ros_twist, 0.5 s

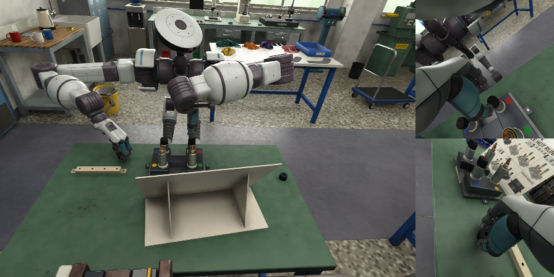R 587 -261 24, 0 0 -100, 64 77 0, 23, tips 22 38 152, 33 81 154, 9 81 154. L 607 55 166, 1 1 -100, 99 -11 1, 39, tips 22 -29 153, 33 -88 155, 9 -88 154. Base. Camera 1422 32 717, -81 9 -58, 7 100 6

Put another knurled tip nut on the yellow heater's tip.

right_twist: {linear: {x: 0.001, y: 0.002, z: 0.013}, angular: {x: 0.00, y: 0.00, z: 0.03}}
right_gripper: {position: 0.008}
right_thumb: {thumb_x: 0.000, thumb_y: 0.000, thumb_z: 0.000}
right_index: {index_x: 0.000, index_y: 0.000, index_z: 0.000}
right_middle: {middle_x: 0.000, middle_y: 0.000, middle_z: 0.000}
left_twist: {linear: {x: 0.001, y: -0.001, z: 0.000}, angular: {x: -0.01, y: 0.00, z: 2.01}}
left_gripper: {position: 0.039}
left_thumb: {thumb_x: 0.000, thumb_y: 0.000, thumb_z: 0.000}
left_index: {index_x: 0.000, index_y: 0.000, index_z: 0.000}
left_middle: {middle_x: 0.000, middle_y: 0.000, middle_z: 0.000}
cmd_vel: {linear: {x: 0.000, y: 0.000}, angular: {z: 0.000}}
